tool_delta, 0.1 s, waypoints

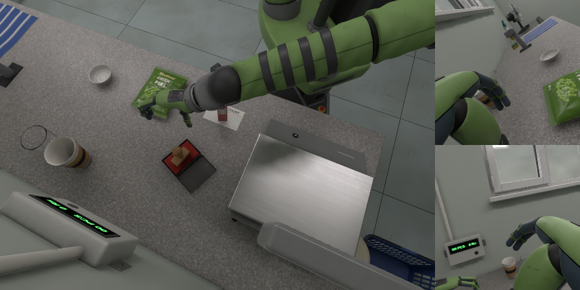R -179 350 599, 11 60 -79, -83 -39 -41, 118, tips 15 -28 141, 23 110 144, 6 110 144. L -165 589 291, -29 95 -5, 95 28 -15, 99, tips 15 16 145, 23 -98 143, 7 -99 143. Camera 714, -5 94 33, 100 5 0

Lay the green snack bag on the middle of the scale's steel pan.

R500500500500500500500 L594450516499492521501t500501497i500500500m500500500
